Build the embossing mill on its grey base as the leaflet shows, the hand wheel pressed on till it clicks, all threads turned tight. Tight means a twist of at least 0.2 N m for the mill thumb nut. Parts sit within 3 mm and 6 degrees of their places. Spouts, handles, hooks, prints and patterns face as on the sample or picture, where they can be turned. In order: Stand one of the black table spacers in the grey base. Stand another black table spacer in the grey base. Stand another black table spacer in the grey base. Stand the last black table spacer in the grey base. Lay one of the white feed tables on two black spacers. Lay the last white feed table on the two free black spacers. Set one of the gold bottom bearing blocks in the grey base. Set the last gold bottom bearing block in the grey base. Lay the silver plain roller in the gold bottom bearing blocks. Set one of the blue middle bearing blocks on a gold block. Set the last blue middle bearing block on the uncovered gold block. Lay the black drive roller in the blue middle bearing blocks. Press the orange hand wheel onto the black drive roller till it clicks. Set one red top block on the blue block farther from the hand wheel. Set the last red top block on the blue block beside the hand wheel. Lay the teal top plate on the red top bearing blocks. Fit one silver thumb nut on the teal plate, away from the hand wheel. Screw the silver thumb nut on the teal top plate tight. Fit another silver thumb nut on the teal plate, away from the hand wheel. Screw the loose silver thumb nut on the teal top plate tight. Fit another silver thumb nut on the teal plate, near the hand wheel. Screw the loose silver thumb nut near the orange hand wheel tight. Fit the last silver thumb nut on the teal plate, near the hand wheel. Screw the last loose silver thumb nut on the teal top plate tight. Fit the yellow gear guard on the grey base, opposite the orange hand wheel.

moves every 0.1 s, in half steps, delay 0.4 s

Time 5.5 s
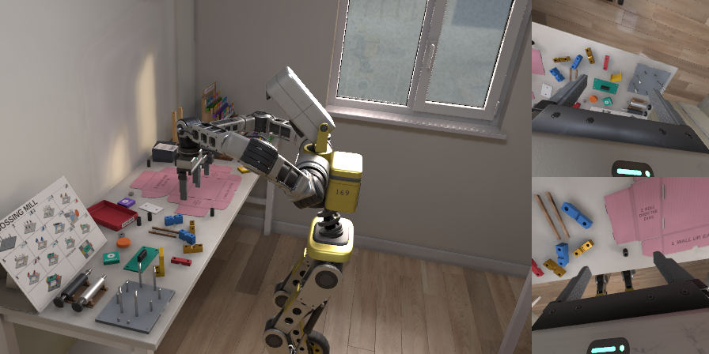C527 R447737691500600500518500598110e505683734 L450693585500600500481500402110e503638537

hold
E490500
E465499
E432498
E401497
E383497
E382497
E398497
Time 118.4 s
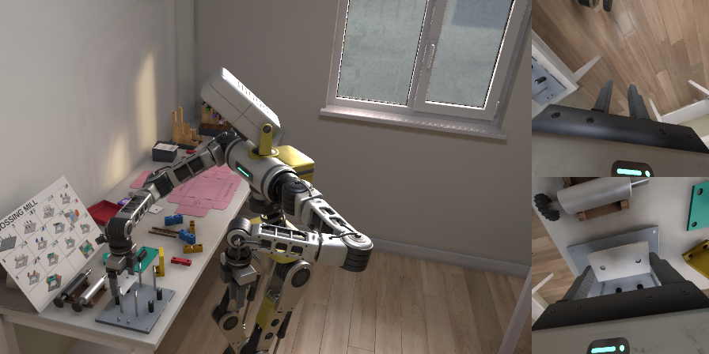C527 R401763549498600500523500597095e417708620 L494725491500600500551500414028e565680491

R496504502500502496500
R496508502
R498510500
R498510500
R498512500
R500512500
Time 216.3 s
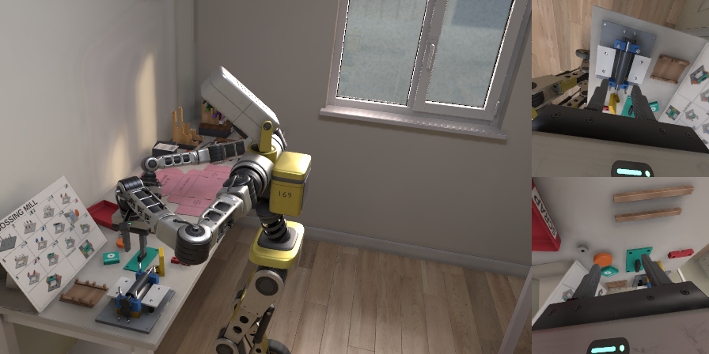C527 R391761640494583444599499487072e459713703 L414726543500600501403500524040e465680492

R475510478495506503500
R487504490498504502500
hold
R500500502
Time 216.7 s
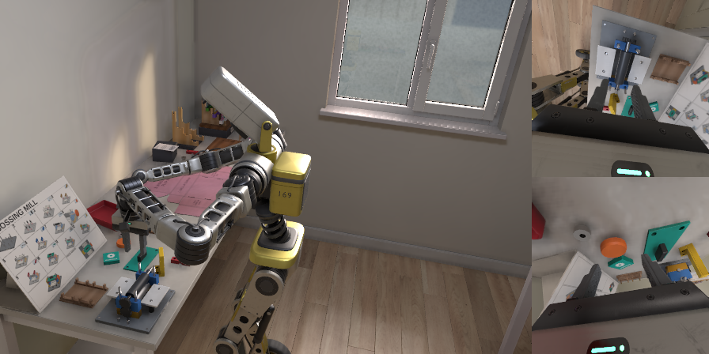C527 R381766628487578439598499478072e455715691 L414726543500600501403500524040e465680492

hold
hold
hold
hold
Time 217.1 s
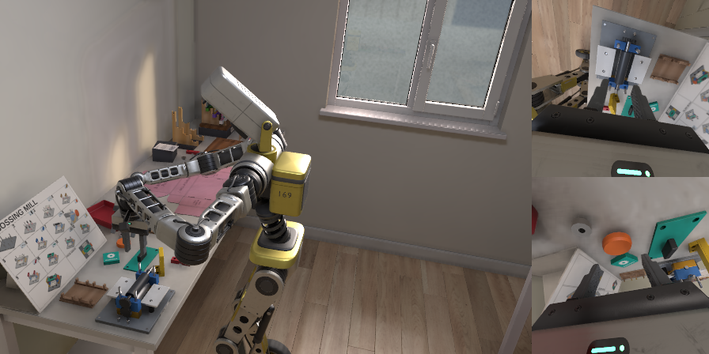C527 R379767626485577437597500476072e454715686 L414726543500600501403500524040e465680492

hold
R500504500
R500512500
R500522498
R500528498
R502534498
R502534500
R500526500
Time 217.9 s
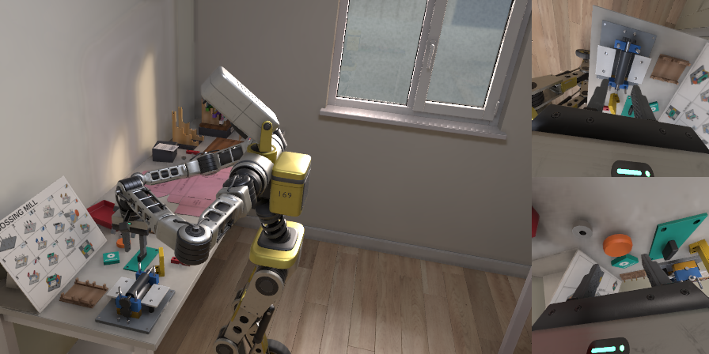C527 R379769626485577438597500476072e454716685 L414726543500600501403500524040e465680492

R498518500
hold
R500502500
hold
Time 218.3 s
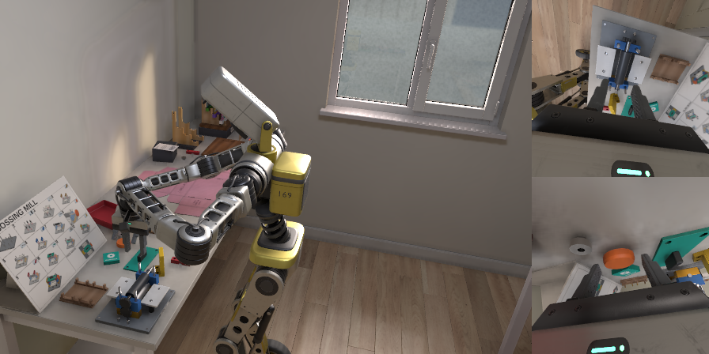C527 R379776625485577437597500476072e454718682 L414726543500600501403500524040e465680492

R500500500500500500470
R500500500
hold
hold
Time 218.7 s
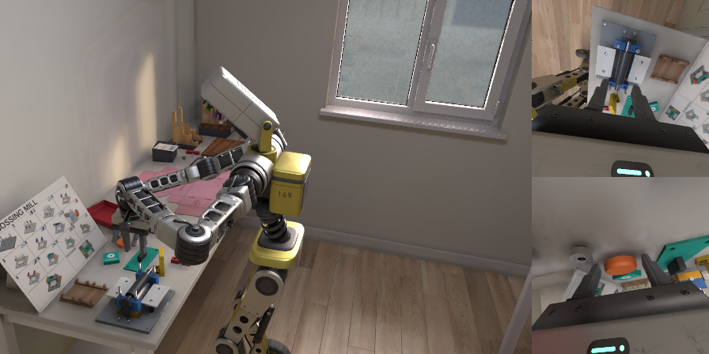C527 R379778626485576437597500476072e454718681 L414726543500600501403500524040e465680492

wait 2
R500490500
R500478500
R502466498502496500500
R505458497504492501500
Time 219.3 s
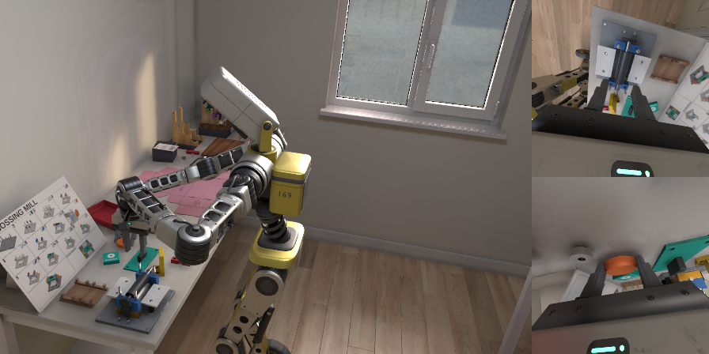C527 R379778626485576437597500476053e454718681 L414726543500600501403500524040e465680492

R509458493506484499500
R515466490510476497500
R520478485516470498500
R523488483518464498500
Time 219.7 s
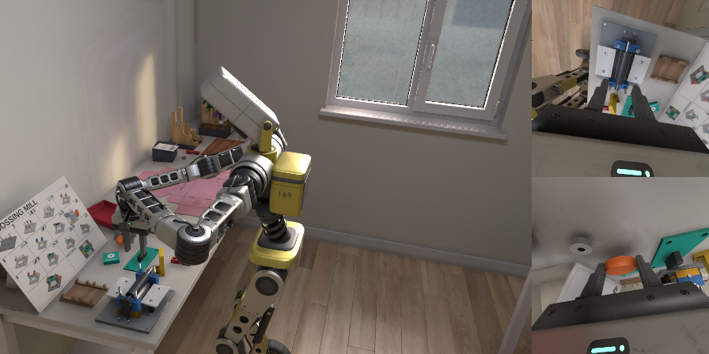C527 R379772625486577438597500478053e454716684 L414726543500600501403500524040e465680492

R523494483518462500500
R523496483520462503500
R522494485520460503500
R520494485520460505500
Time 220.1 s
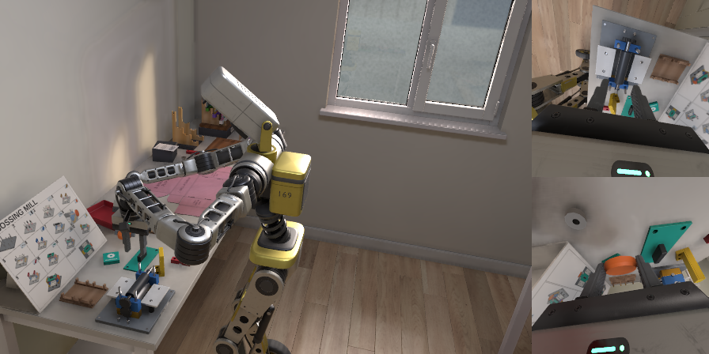C527 R383766623498583444600501497053e450710679 L414726543500600501403500524040e465680492

R518494484519462507500
R520494485519462507500
R518494484517462508500e496480473
R518494484517462510500
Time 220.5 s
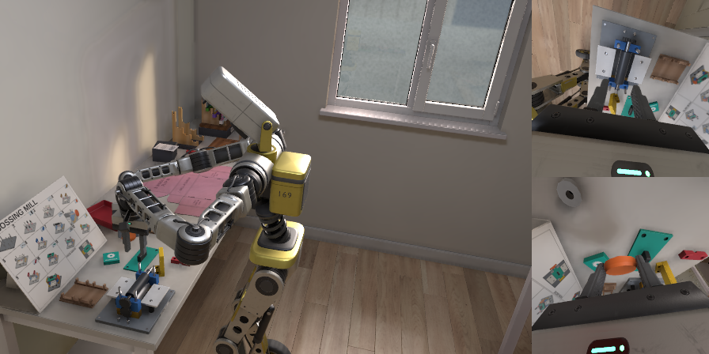C527 R387765619510589456597500524053e447706671 L414726543500600501403500524040e465680492

R518492484515462510500
R517494482514462512500
R514494484514462514500
R516492484512460514500
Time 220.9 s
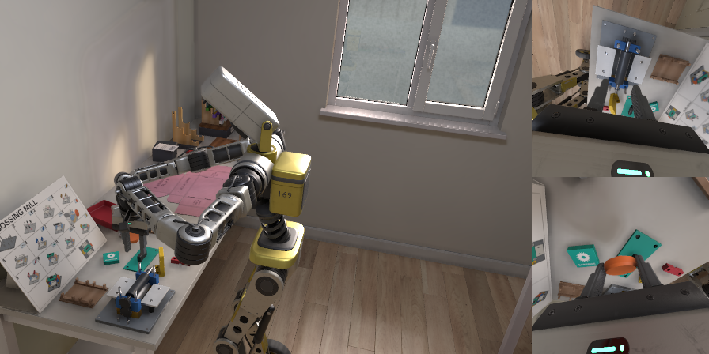C527 R391764616515595474586500551053e446702664 L414726543500600501403500524040e465680492

R515492482512460514500
R513492482510462515500
R515492480508462517500
R515492482508462517500e496490512
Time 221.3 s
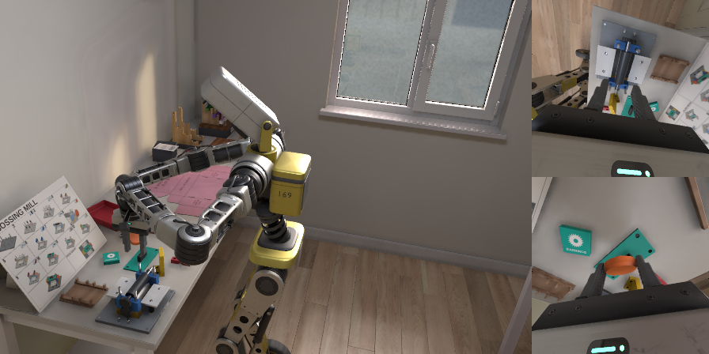C527 R395762612510599491564500577053e446700662 L414726543500600501403500524040e465680492

R513492482508462517500e497488510
R511492479505462519500e497490510
R511492477504462519500
R513492478502462518500
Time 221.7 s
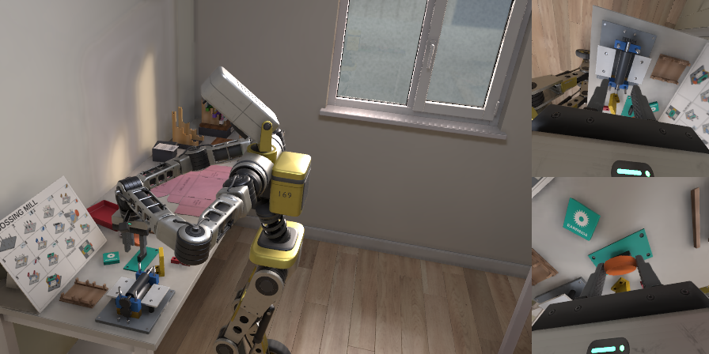C527 R398760608501600499542500591053e446699662 L414726543500600501403500524040e465680492

R513492478500462518500
R513490478500462518500
R513490476497462520500
R513492476495462520500
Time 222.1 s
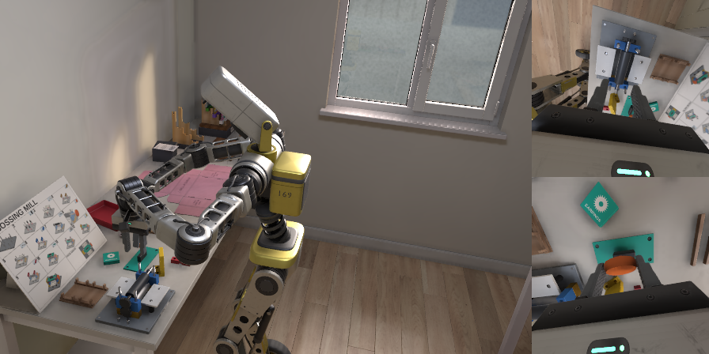C527 R401758603484599502509500600053e445697665 L414726543500600501403500524040e465680492

R513492476495460520500
R514490474494460517500e498492518
R516490472492462517500
R516490474492462517500
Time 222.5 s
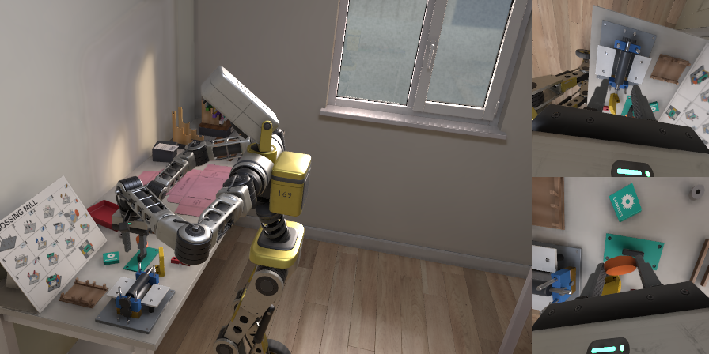C527 R404756598470595493480500598053e445696670 L414726543500600501403500524040e465680492

R516490474490462517500
R516490472488462514500
R518490472486462514500
R518488472486462514500
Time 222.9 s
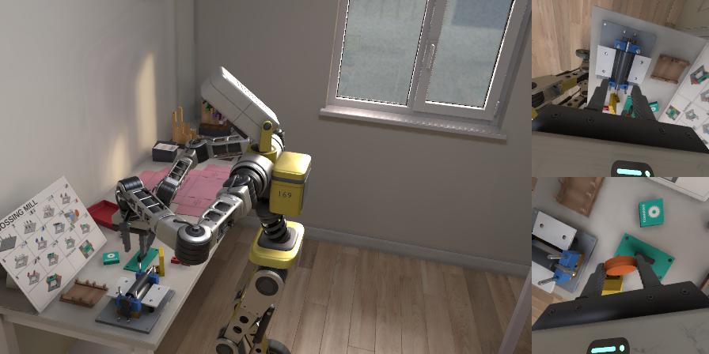C527 R408754592461590478451500587053e445695674 L414726543500600501403500524040e465680492

R520488470486460514500e503500521
R520490470484460512500e503498521
R522490473483462510500
R522490475483464508500
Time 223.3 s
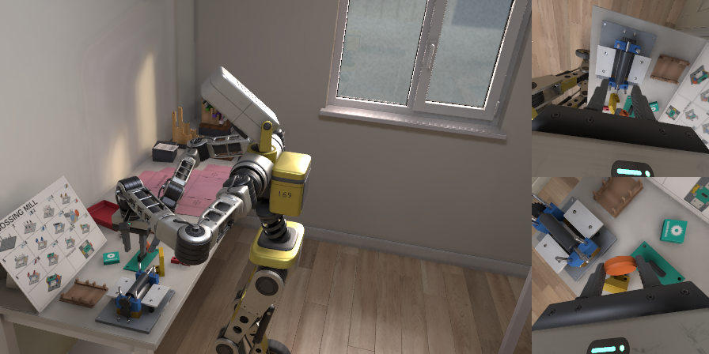C527 R411752586460582458428500569053e445697680 L414726543500600501403500524040e465680492

R522498475485466506500
R517508478485470504500
R512524486489478505500
R507538493494486503500
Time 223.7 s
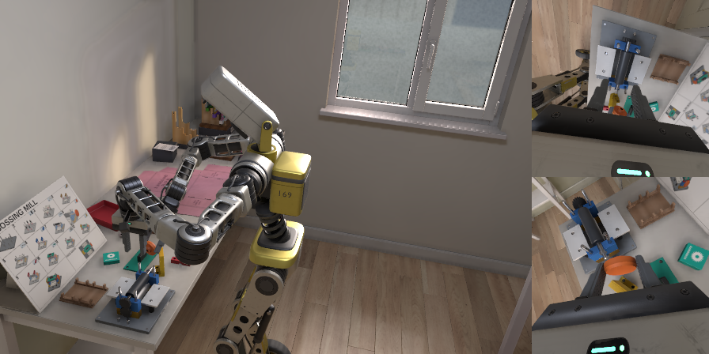C527 R416750579469572438411500545053e446697684 L414726543500600501403500524040e465680492

R505546497
R502548498500498500500
R500536500
R500524500
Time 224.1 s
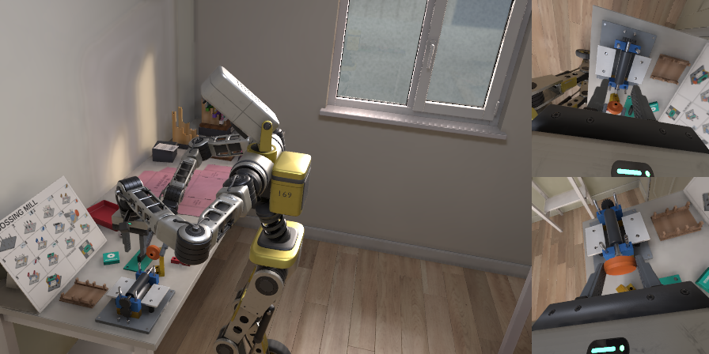C527 R420753575480565427403500526053e447699683 L414726543500600501403500524040e465680492

R500510500
hold
hold
R500500500
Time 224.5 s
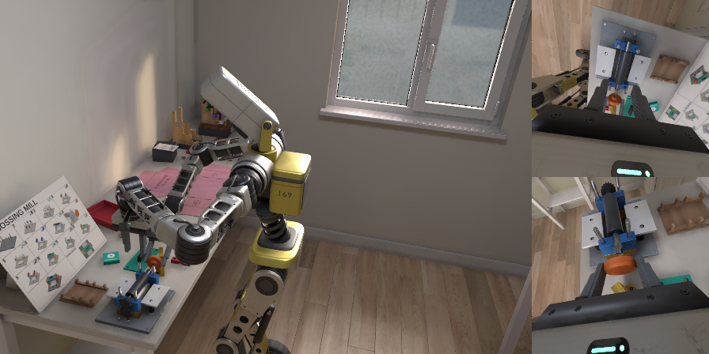C527 R420761575482564426403500524053e448703682 L414726543500600501403500524040e465680492

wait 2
R501500496
R499498494
R497498492
R497498490
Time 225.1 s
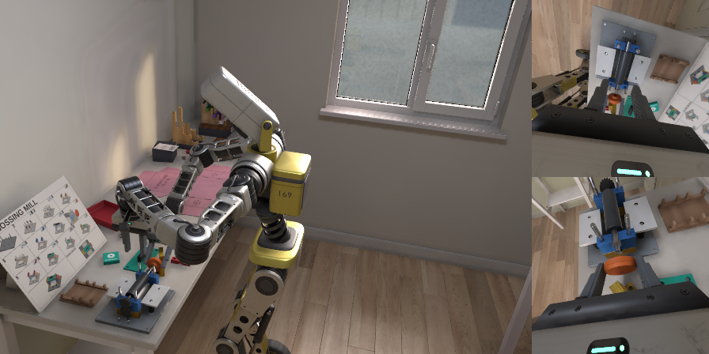C527 R420763575481565426403500524053e448704682 L414726543500600501403500524040e465680492

R497498490498500498500
R497500490
R497500490500500500500
R497500490e496494487
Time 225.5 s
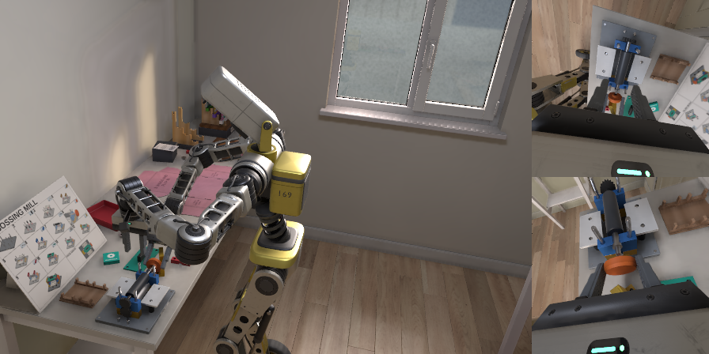C527 R419762573482565426403500524053e448704680 L414726543500600501403500524040e465680492

R497500490
R497500492
hold
hold
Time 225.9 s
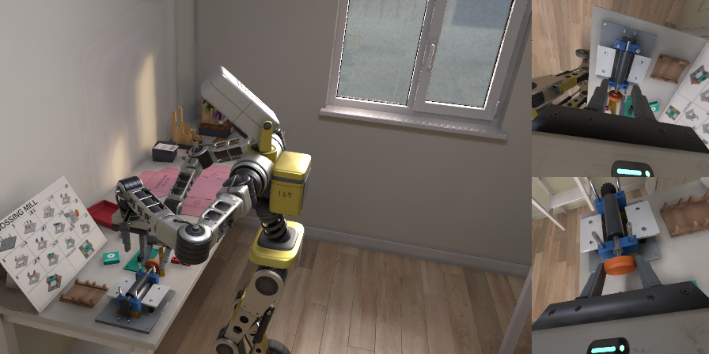C527 R419762571482564426403501524053e447704678 L414726543500600501403500524040e465680492

hold
R499502496
R497502490
R498502488
R498504488
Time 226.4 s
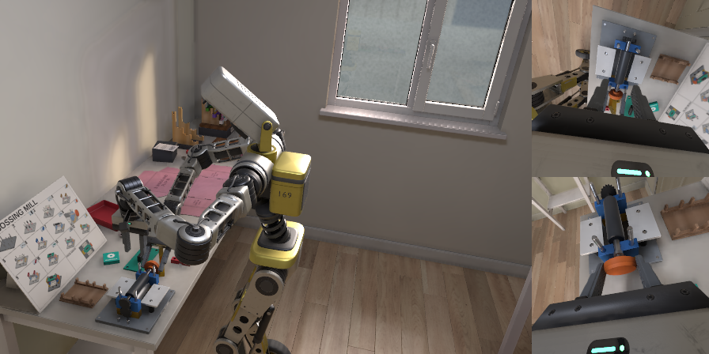C527 R419762570482564426403501524053e447703676 L414726543500600501403500524040e465680492

R496504485
R495504481
R495504477
R494506473
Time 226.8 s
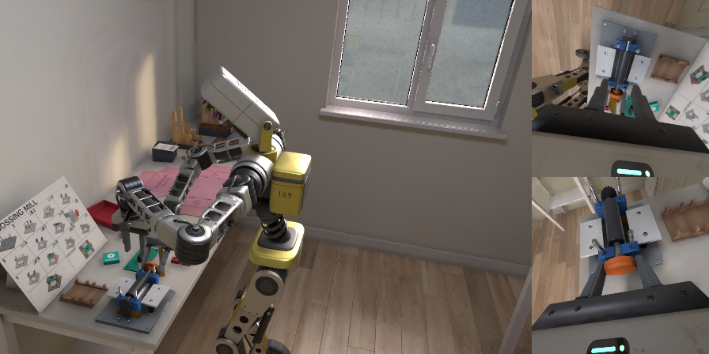C527 R418762568482565426403501524053e447703675 L414725543500600501403500524040e465680492

R492508469
R491508464
hold
R492506467
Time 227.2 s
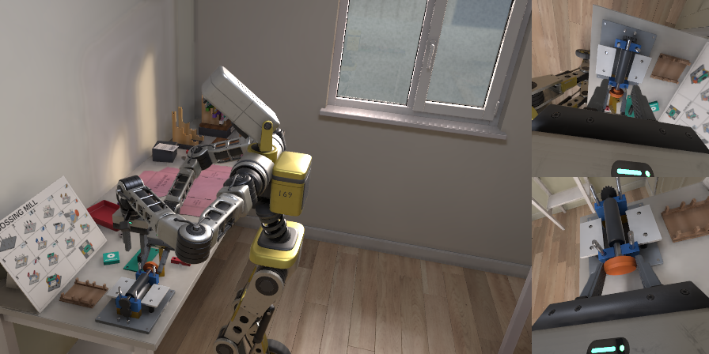C527 R418762568482565426403501524053e447703674 L415725544500600501403500524040e465680492

hold
hold
R495504477
R496502483
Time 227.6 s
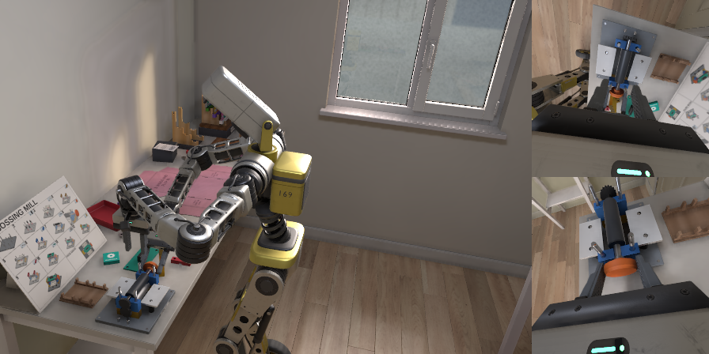C527 R418763567483566427403501524053e446703672 L415725544500600501403500524040e465680492

R500502488
R501500494
R502500500
R503498505
R503498506
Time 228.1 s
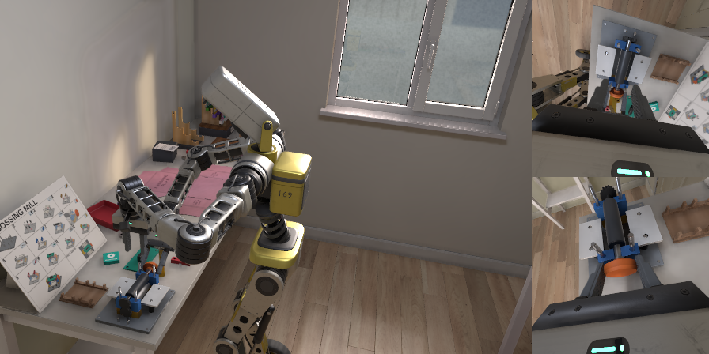C527 R418763567482566427403501524053e446703673 L414725543500600501403500524040e465681492

hold
hold
hold
R500498500500500500515
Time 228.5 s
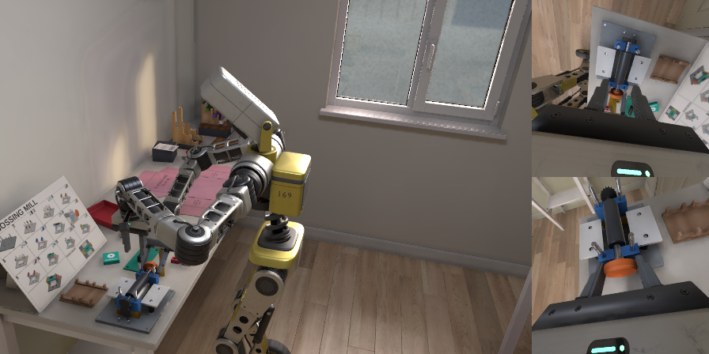C527 R418763567482565426403501524053e447704674 L414726543500600501403500524040e465681492

hold
hold
hold
hold
hold
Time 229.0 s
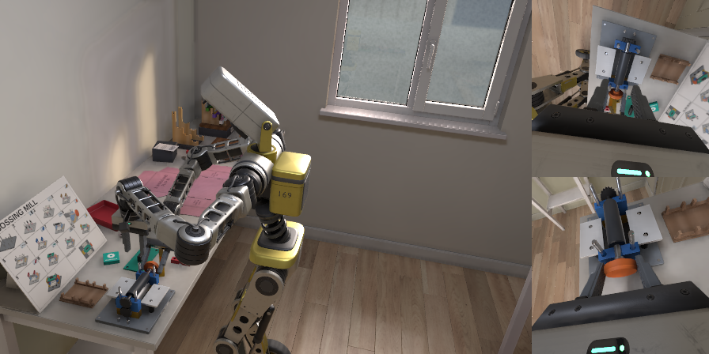C527 R418762568482565426403501524068e447704674 L414726543500600501403500524040e465680492

R501496508
R504488517
R508476529
R510468544
R516464559502502500500e503472563
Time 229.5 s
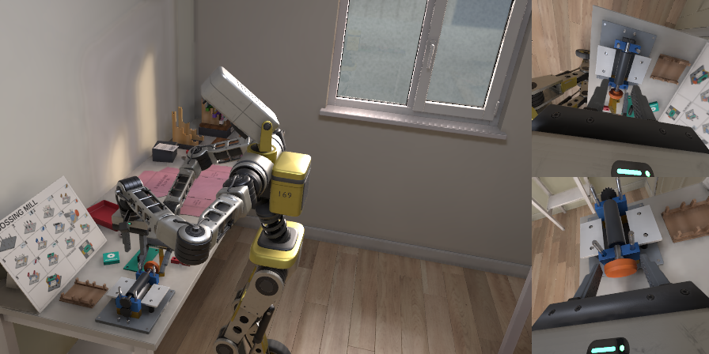C527 R418762568482565426403501524068e447704675 L414726543500600501403500524040e465680492

R520466573504504499522e510470574
R525472584504506499500e519476581
R528480593506508497500
R527488597508510497500
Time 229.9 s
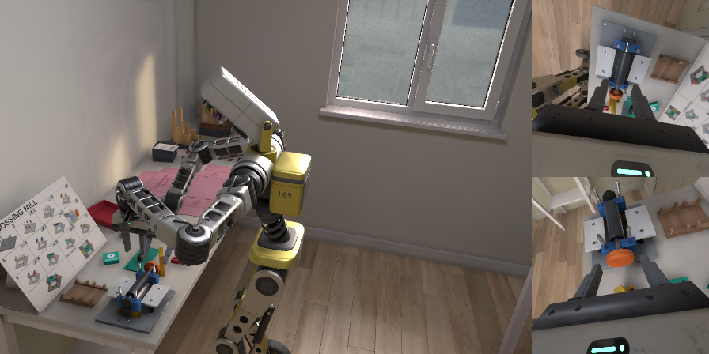C527 R421755578481565427403500525068e447699686 L414726543500600501403500524040e465680492

R525490598510510497500
R519490599511510495500
R510490600509510495500
R500490603509510495500e549456567
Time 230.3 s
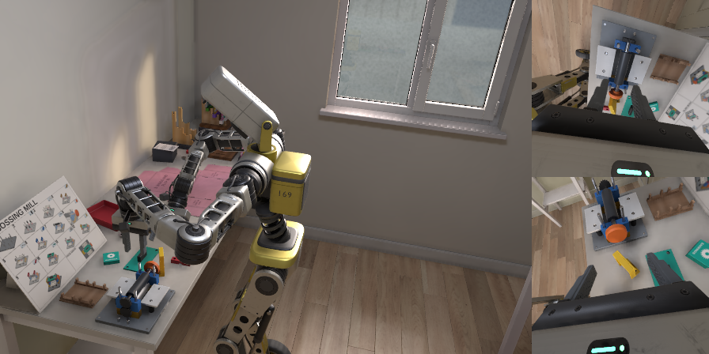C527 R426751595478568430405501530090e451696700 L414726543500600501403500524040e465680492

R496490604511508495500e552452562
R496490602511508495500e555458554
R498490603509510495500e563464555
R504490603509510495500
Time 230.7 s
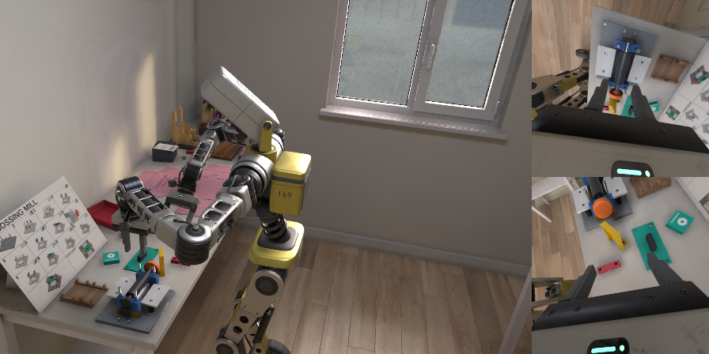C527 R429748621474574438408501539090e463687721 L414726543500600501403500524040e465680492

R508492604509510495500
R510492602509510495500
R512492603509510495500
R521492600509510495500
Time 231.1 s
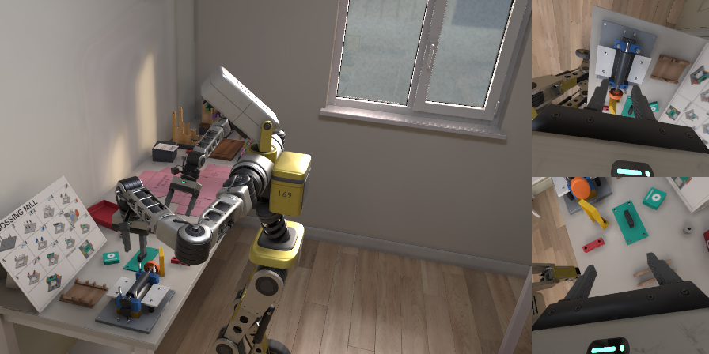C527 R429745644473579445411501545090e478680733 L414726543500600501403500524040e465680492

R530490593509512495500e588494524
R545490585509512493500e590494518
R558490579509510493500
R567490574509510495500
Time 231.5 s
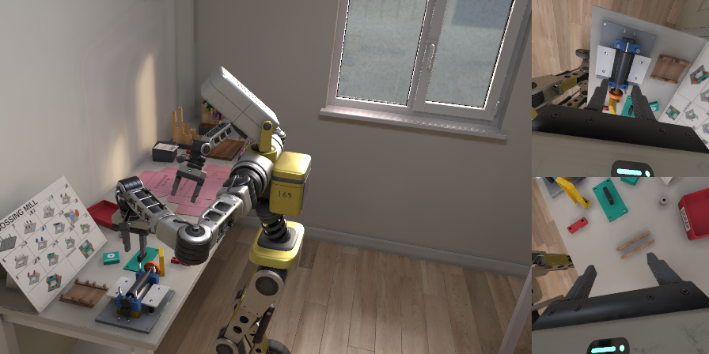C527 R432743666471583452415501552090e497678742 L414726543500600501403500524040e465680492

R573492569509510495500
R567492560509508493500
R556494548507506495500
R540496534505506497500
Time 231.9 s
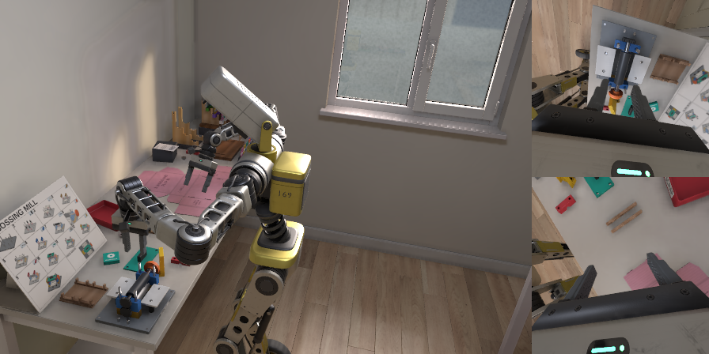C527 R444741684471587460420501559090e520679745 L414726543500600501403500524040e465680492

R525498522503504496500
R511500512
hold
hold
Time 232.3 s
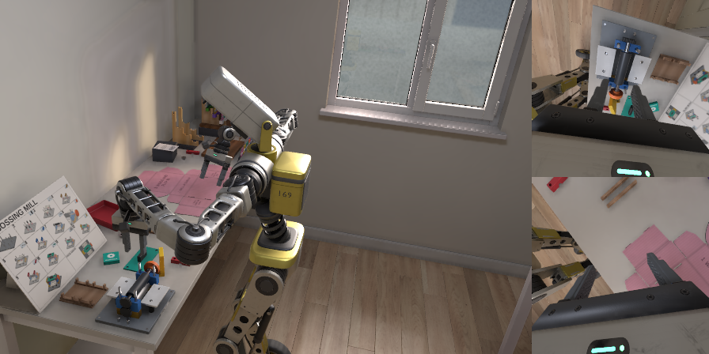C527 R457739695472590466423500564090e538683741 L414726543500600501403500524040e465680492

hold
B500500502
B500500506
B500500513
B500500521
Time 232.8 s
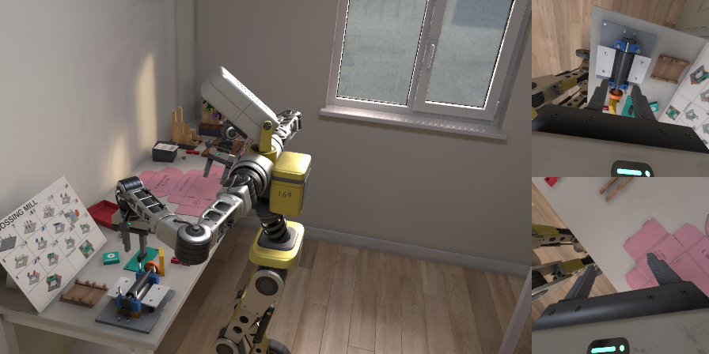C527 R458739696473590466423501564090e540683741 L414726543500600501403500524040e465680492

L500500498 B500500529
B500500535
B500500541
R499500498 B500500547
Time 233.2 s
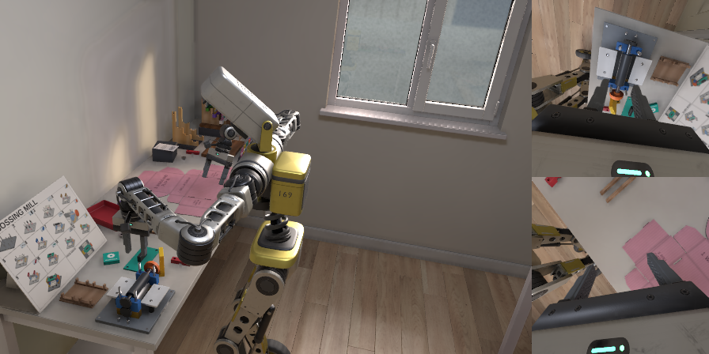C527 R456739695474590466422501562090e535683742 L416726540500600501402500521040e470680490

B500500553
B500500558
L501500498 B500500563
B500500568
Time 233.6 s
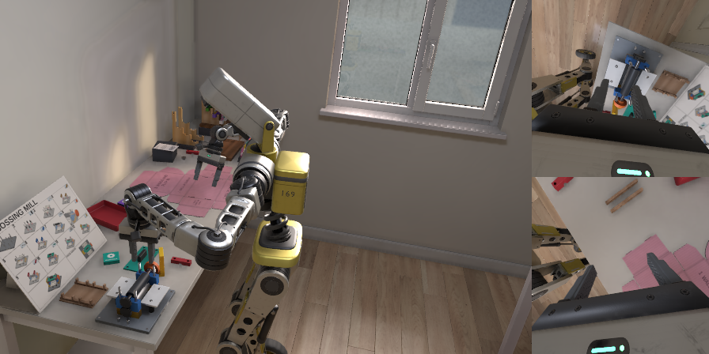C527 R447739687478590463415501553090e519683743 L425726529500600501400500510040e486680485

B500500572
B500500575
L502500501 B500500577
B500500579
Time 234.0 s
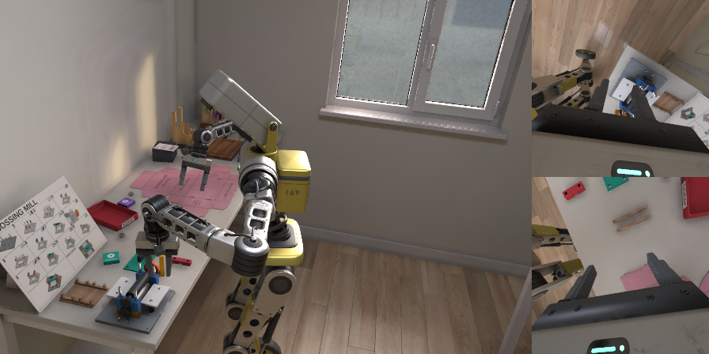C527 R434739673485590459407501536090e493683741 L443726513500600501400500491040e511680482

B500500581
B500500582
B500500582
B500500582
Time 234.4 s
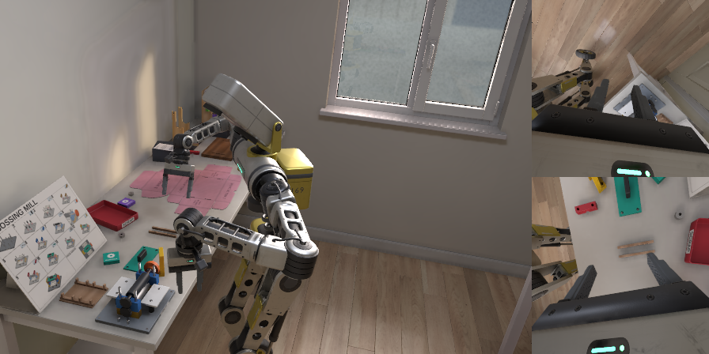C527 R424739655494590457401501516090e471683735 L465726500500600501404500471040e534680483

B500500581
B500500579
B500500577
B500500574
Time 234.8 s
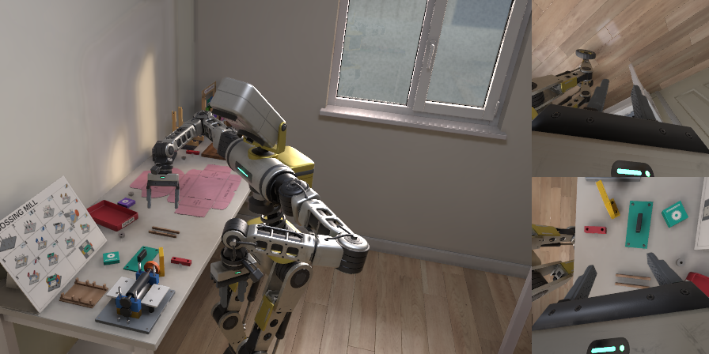C527 R416739627506590457401501488090e435683715 L499726491499600501416500445040e574680495

B500500570
B500500566
B500500562
B500500557
